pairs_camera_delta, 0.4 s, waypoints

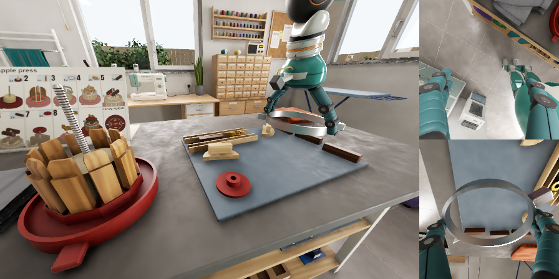R 221 -52 360, 24 79 56, -51 -39 77, 126, tips 0 -81 142, 12 79 143, -12 81 142. L -402 0 -258, 0 90 44, 74 -29 61, 126, tips 0 75 145, 12 -74 147, -12 -74 147. Base. Head -42 26. Camera 1069, 0 -90 -44

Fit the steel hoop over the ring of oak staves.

R: position x=-97 y=-36 z=-48 rotation rx=-0.5 ry=-9.1 rz=-4.6 thumb thumb_x=+0 thumb_y=+35 thumb_z=+9 index index_x=+0 index_y=-26 index_z=+8 middle middle_x=+0 middle_y=-32 middle_z=+9 | L: position x=+0 y=+0 z=+1 rotation rx=+0.1 ry=+0.1 rz=-0.3 | base forward=+0 left=+0 turn_left=+0.0 | head pan=+0.1 tilt=+0.0
